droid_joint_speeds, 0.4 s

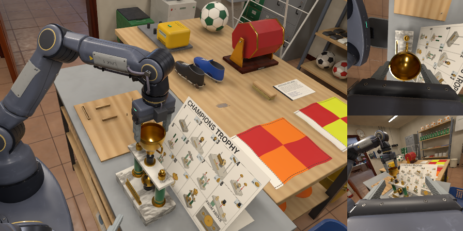R joints 19 -18 -45 120 58 92 64, 284 -344 357, 75 66 -7, 65 -75 -12, 110. L joints -22 43 39 64 143 -98 150, 444 -53 306, -1 1 -100, 100 5 -1, 84. Torso joints 539. Base. Camera 155 -562 876, 44 62 -65, 86 -50 10

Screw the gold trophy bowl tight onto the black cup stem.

[0.00, 0.00, 0.00, 0.00, 0.00, 0.00, 0.00, 0.00, 0.04, 0.01, -0.01, 0.11, -0.01, 0.10, 0.01, 0.33, 0.000, 0.000, 0.000, 0.000]
